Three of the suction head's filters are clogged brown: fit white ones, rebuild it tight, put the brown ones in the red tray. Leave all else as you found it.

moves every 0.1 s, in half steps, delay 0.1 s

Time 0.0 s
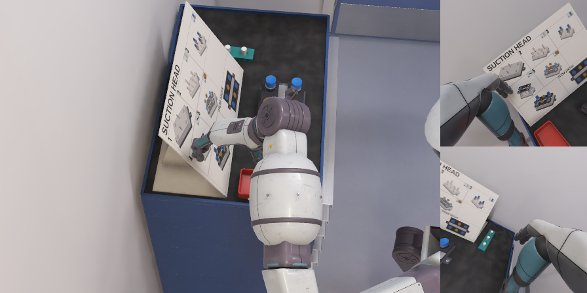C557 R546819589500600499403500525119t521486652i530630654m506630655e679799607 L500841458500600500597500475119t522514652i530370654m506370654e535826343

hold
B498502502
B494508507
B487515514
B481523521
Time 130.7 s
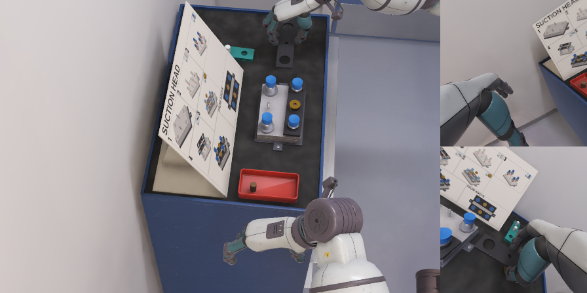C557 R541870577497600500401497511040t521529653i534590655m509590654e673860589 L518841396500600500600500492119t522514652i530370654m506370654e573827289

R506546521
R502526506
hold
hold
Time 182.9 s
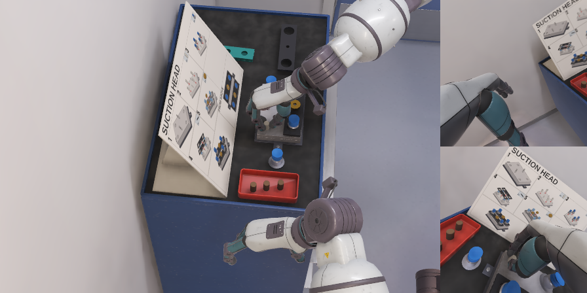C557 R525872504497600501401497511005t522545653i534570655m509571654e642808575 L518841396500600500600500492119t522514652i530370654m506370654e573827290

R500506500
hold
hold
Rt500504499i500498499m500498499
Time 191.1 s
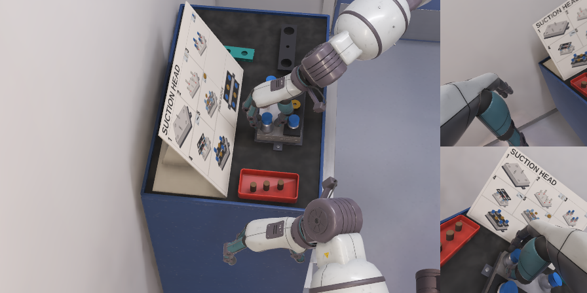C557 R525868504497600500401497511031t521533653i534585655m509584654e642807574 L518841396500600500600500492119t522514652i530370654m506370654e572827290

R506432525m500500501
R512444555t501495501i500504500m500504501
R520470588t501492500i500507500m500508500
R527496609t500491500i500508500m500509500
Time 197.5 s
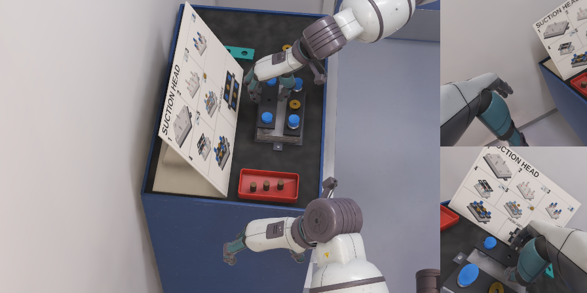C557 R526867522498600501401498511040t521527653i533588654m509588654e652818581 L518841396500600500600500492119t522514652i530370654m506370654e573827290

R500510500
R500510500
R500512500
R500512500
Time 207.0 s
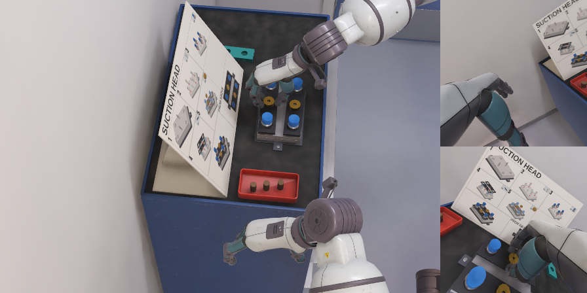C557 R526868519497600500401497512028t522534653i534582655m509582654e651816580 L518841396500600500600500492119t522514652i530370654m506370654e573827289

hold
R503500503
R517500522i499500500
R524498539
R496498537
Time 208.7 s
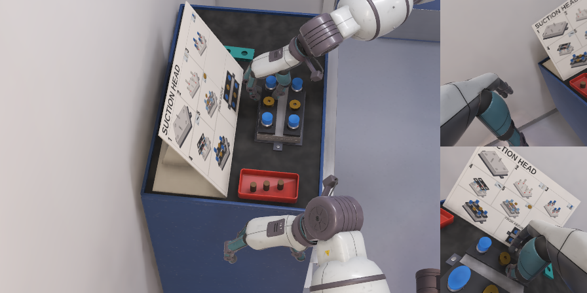C557 R523868521498600500401498512033t515528653i533582654m509582654e648812578 L518841397500600500600500492119t522514652i530370654m506370654e572827290

R543500470t508509499
R546502540t502503500
R526502584e550572535
R487504575m499490497e516540518
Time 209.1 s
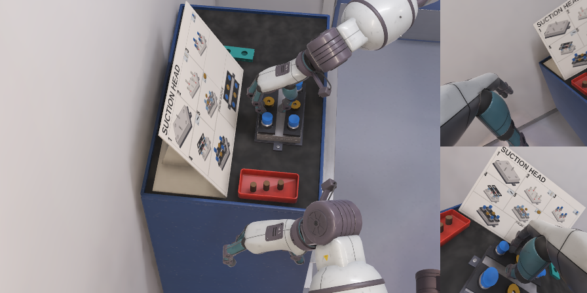C557 R529867518497600501401497511034t522534653i534585655m510592657e654819582 L518841395500600500600500493119t522514652i530370654m506370654e573827289

R460504533i498492499m499493498
R457500463i499493499m500499500
R476498415i500499500
R515498424t502501500
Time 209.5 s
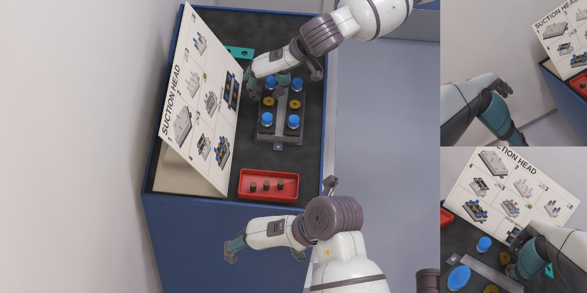C557 R523868521498600500401498512033t515528654i534582655m509582654e648813578 L518841397500600500600500492119t522514652i530370654m506370654e572827290

R543500470t507508499
R546502540t502503499
R526502584t500501500
R487504575m498490497
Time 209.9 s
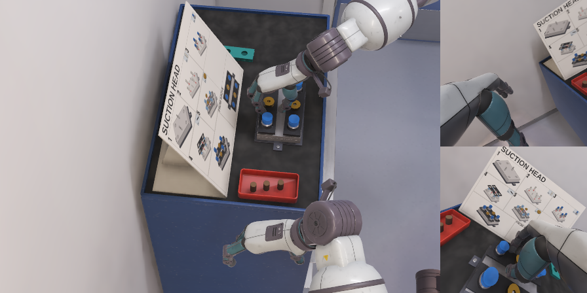C557 R529867518497600501401496511034t522534653i534585655m510592657e654819582 L518841395500600500600500493119t522514652i530370654m506370654e573827289

R459504531m499492497
R457500463i498493499m500499500
R477498417i499498500e451446471
R515496426t503501500i500500499
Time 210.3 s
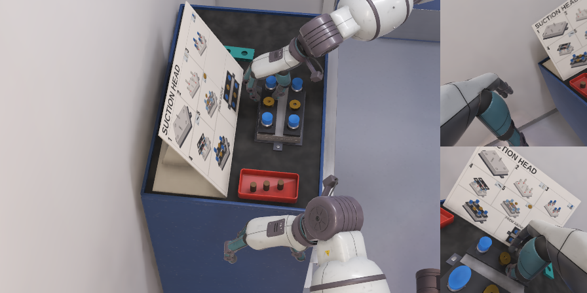C557 R523868521498600500401498512033t515528654i533582655m509582654e648812578 L518841397500600500600500492119t522514652i530370654m506370654e572827290

R543500470t507508499i500501500
R545500539
R526502584
R488504577m498489497
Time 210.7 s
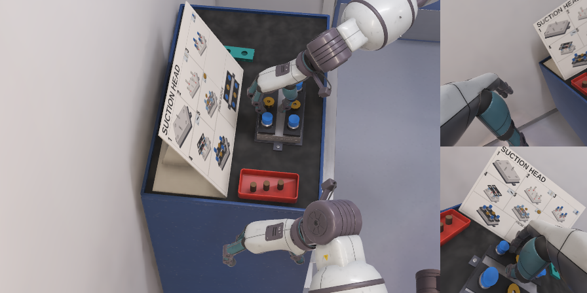C557 R529867518496600501401496511034t522534653i534585655m510592657e654819582 L518841395500600500600500493119t522514652i530370654m506370654e573827289

R460506533t499499500m499492497
R455500463i499493498m500499499
R474500416i500498499m500501500
R515498424t502501500i501500500
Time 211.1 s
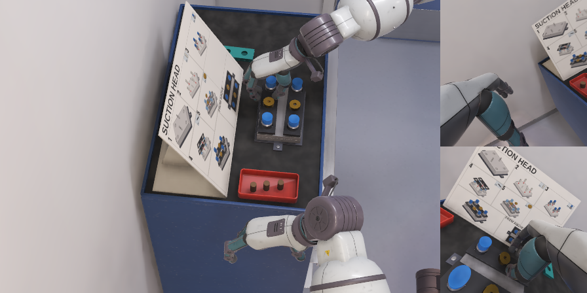C557 R523868521498600500401498512033t515528653i533582654m509582654e648812578 L518841397500600500600500492119t522514652i530370654m506370654e572827290

R545500470t508509500
R546500540t503504500
R526502584t501501500m500499500e550574535
R488506577t499500500m499490498
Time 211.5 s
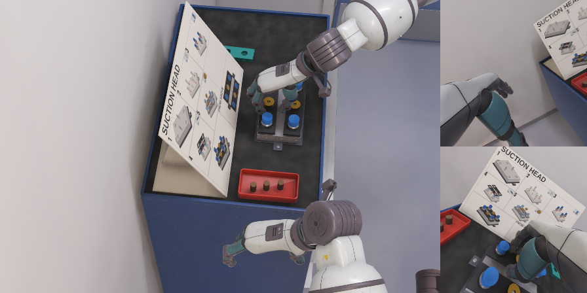C557 R529867518497600501401496511034t522534653i535584655m510592656e654819582 L518841395500600500600500493119t522514652i530370654m506370654e573827289

R460506539i497492499m500493499
R461500508i498493499m500498500
R482498497i499499500m500501500
Rm500501500
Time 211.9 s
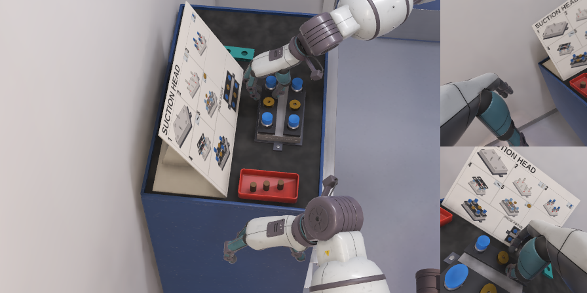C557 R523868526498600500401498512028t521533653i534582655m509582655e651817580 L518841396500600500600500492119t522514652i530370654m506370654e572827290

Ri500501500
hold
hold
R492500452
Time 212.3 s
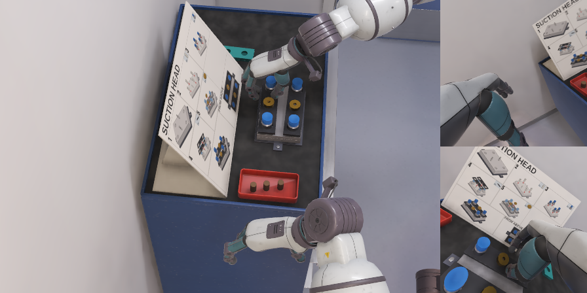C557 R524868526497600500401497512029t521533653i533583655m509583655e652817581 L518841396500600500600500492119t522514652i530370654m506370654e573827290

R493498414
R518498423
R544500466t509509499
R545502537t503503499
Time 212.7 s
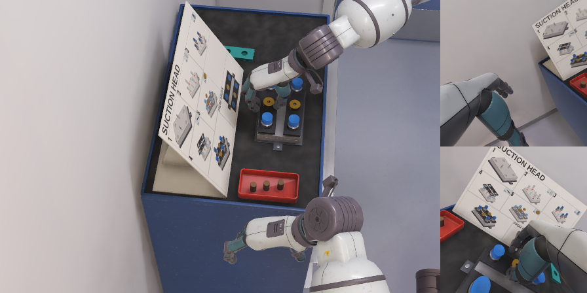C557 R526868513497600501401497512030t520532654i533583655m509583655e649812578 L518841396500600500600500492119t522514652i530370654m506370654e573827290

R524502585t501501500
R488506579m498490497
R460506533i498493499m499492498e475490493
R455502463t499500500i499493499m500499500
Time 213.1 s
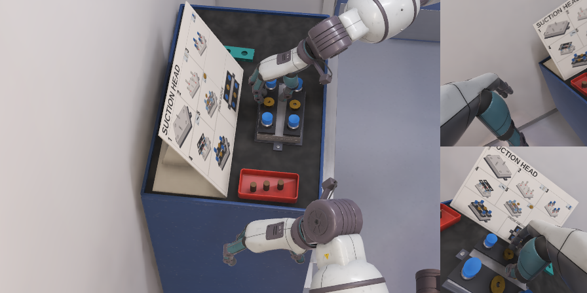C557 R527868526497600500401497512030t522534653i534585655m509583654e653818581 L519841397500600500600500492119t522514652i530370654m506370654e572827290

R474500416i500498500
R515498424i500500499
R545500470t508509499i500501500
R546502540t503503500
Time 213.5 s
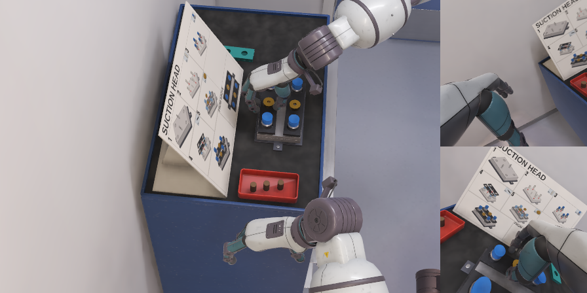C557 R525868513498600501401498512029t520532653i534582654m509582655e649812578 L518842395500600500600500492119t522514652i530370654m506370654e573827289

R524502585t501501500
R488504577m498489497
R460504533m499492498
R457502463i499493499m500499500
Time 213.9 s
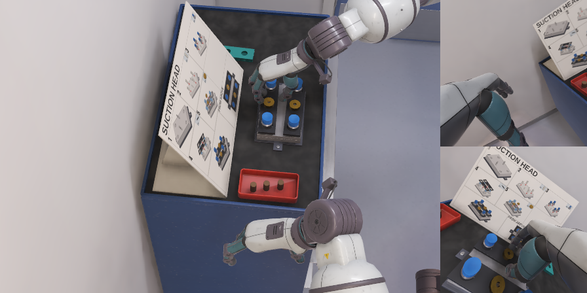C557 R527868526497600500401497512029t522534653i534585655m509582654e653818581 L518841397500600500600500492119t522514652i530370654m506370654e572827290

R474500416i500498500m500501500
R515498424t502501500i500500499e483472486
R543498468t507508499i500501500e523518514
R546502540t502503499
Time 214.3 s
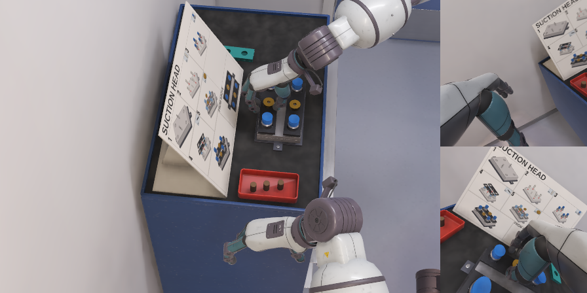C557 R525868513498600501401498512030t521532654i534582654m509582654e649812578 L518842395500600500600500493119t522514652i530370654m506370654e573827289

R526502586t500501500
R488506577m499490498
R459508531m500493499
R455504463i499494499m500499500
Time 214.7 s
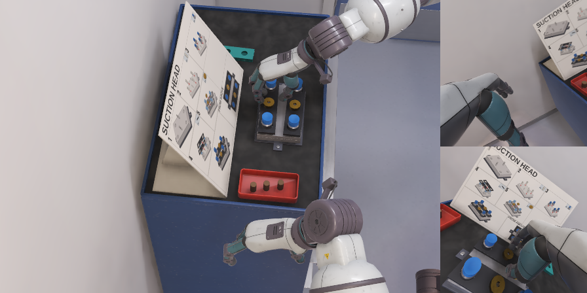C557 R527868525497600500401497512030t521533653i534585655m509583654e653818581 L519841397500600500600500492119t522514652i530370654m506370654e573827290

R475498418i500499500
R517496426
R546498465t511509500
R545500537
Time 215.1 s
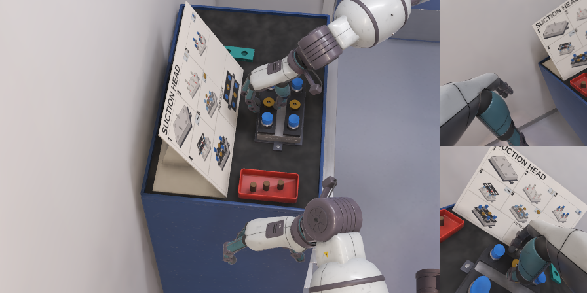C557 R526868513498600501401498512030t520532654i534583655m509582655e649811578 L518841396500600500600500492119t522514652i530370654m506370654e573827289

R524502585t501501500
R486506579m498490497
R459510537t499499500m499492498
R456506465i498494499m500499500e451454475
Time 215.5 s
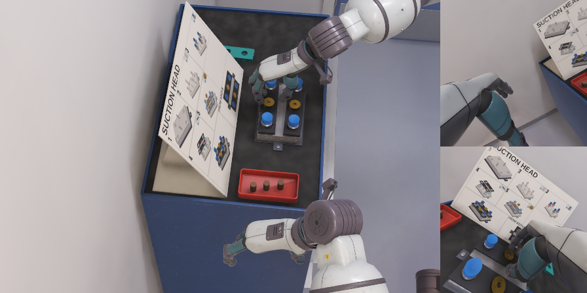C557 R527868525497600500401497511029t522534653i534585655m509583654e653817581 L519841396500600500600500492119t522514652i530370654m506370654e573827290

R474500416i499499499
R517498424
R546496465t513508500i500501500
R547498538
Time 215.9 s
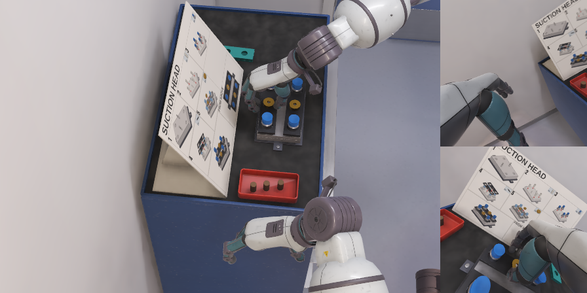C557 R526868513498600501401498512031t520531654i533582654m509582655e649812578 L518841396500600500600500492119t522514652i530370654m506370654e573827290

R524500585t501501499
R486506577t499500500m498489497
R458508536i498494499m499491497
R456504465i499493499m500499499
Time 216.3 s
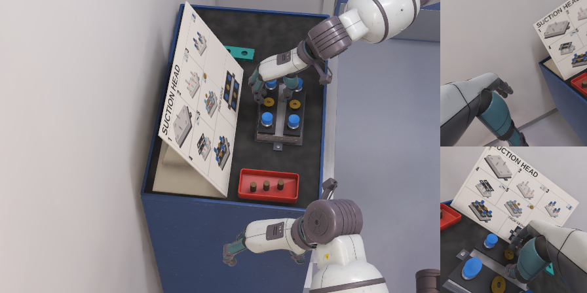C557 R527868525497600500401497511030t522533653i534585655m509583655e653817581 L518841396500600500600500492119t522514652i530370654m506370654e572827290

R476498415i500498500m500501500
R517496424
R543496462t512508500i500501500
R528500517
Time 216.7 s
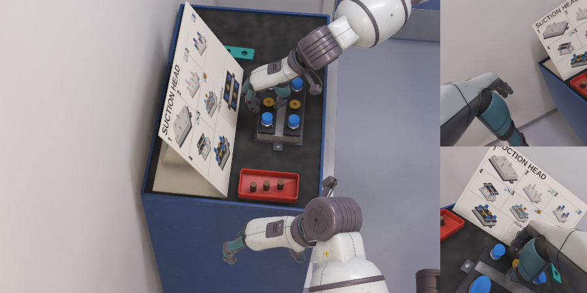C557 R525868513498600501401498512030t520531654i533582655m509582654e649810577 L518841396500600500600500492119t522514652i530370654m506370654e573827290

R500504548t501501500
R489506541t499500500m499494499
Rm500494499
R498498501m500498500
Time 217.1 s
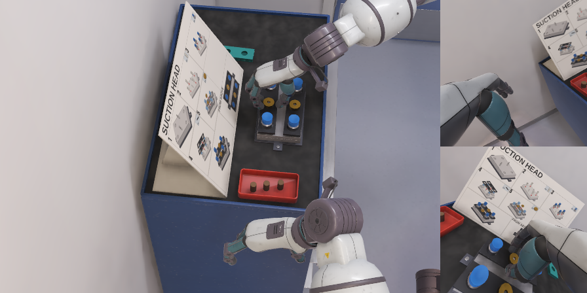C557 R526869520497600500401497512029t522533653i533583654m509583654e652814579 L518841396500600500600500492119t522514652i530370654m506370654e572827290

Rm500501500
R500498500
Rm500501500
Rt500504500i500497500m500496500
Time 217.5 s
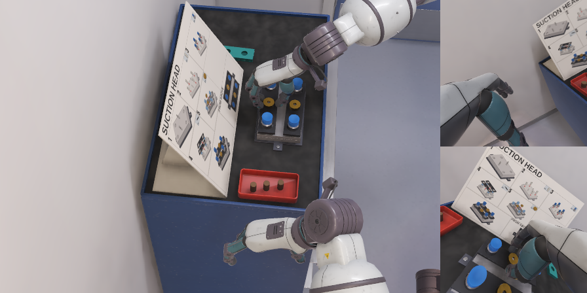C557 R526868519497600500401497512029t521533653i533583654m509583654e652814579 L518841396500600500600500492119t522514652i530370654m506370654e573827290

Rt500505500i500496500m500495500
R500500500t500505500i500496500m500495500
Rt500501500i500499500m500499500
R501502502500504500500t501511497i499495499m500496498
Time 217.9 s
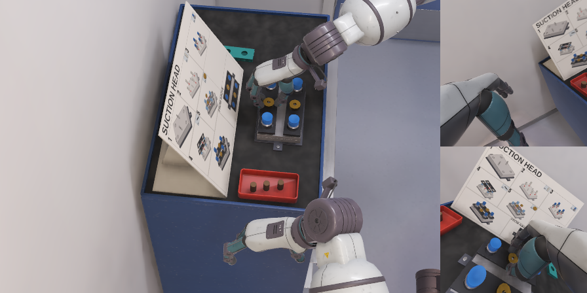C557 R526868519497600500401497512023t521536654i534580655m509579655e652814579 L518841396500600500600500492119t522514652i530370654m506370654e573827290

R500500500500512500500t502521493i499490497m500491496e494500500
R500500500500516500500t503529489i498486495m499487494
R500500500500518500500t503527490
R500498500501520502500t503528490i498486495m499486494
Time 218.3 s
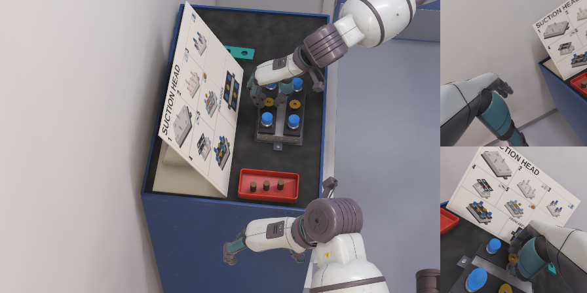C557 R526869519497600500402497520019t521539653i534579654m509578654e650813579 L518841396500600500600500492119t522514652i530370654m506370654e573827290

R498498501500520500500i498486496m500487495
R499498502500520500500
R501498502500520500500t506528490
R501498502500518500500
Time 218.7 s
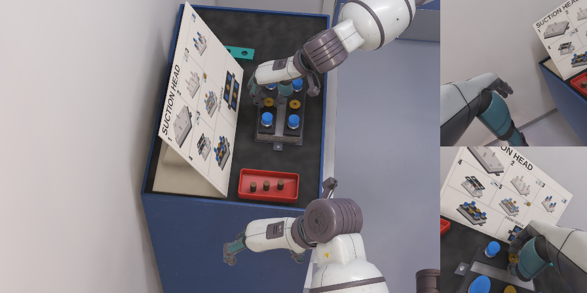C557 R526869519497600500406497534019t519539653i534578654m510579654e648809577 L518841396500600500600500492119t522514652i530370654m506370654e573827289

R499500502500512500500
R501500502502508499500t509528490m498485494
R501498502502508499500
R501500502500508500500
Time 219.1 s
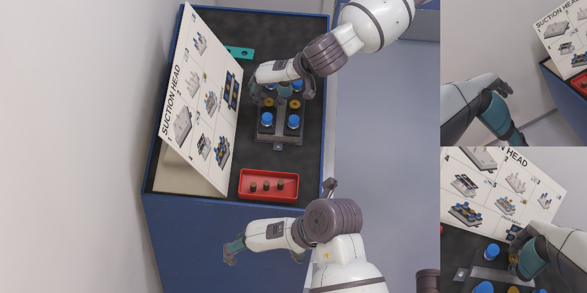C557 R526869519497600501409497541018t518539653i534577654m509579654e647806575 L518841396500600500600500492119t522514652i530370654m506370654e573827290

R501498502500508500500
R501498502500508500500
R499498502500508500500t510528490
R499498502500508500500
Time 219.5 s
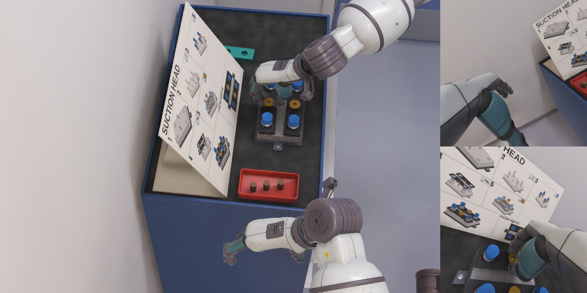C557 R526869519497600501411497545018t518539652i535577654m508578654e646805574 L518841396500600500600500492119t522514652i530370654m506370654e573827290

R501498502500508500500
R501498502500508500500
R499498502500508500500t511528490m500487494
R499498502500508500500
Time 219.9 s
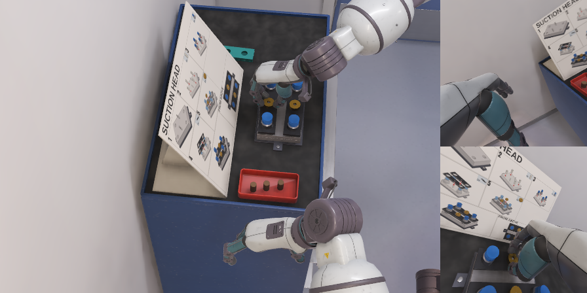C557 R526869519497600501413497549018t518539653i535578654m508577654e645804574 L518841396500600500600500492119t522514652i530370654m506370654e573827290

R501498502500508500500
R500498500500508500500
R498498501500508500500t512528490i496486495
R498498501500508500500
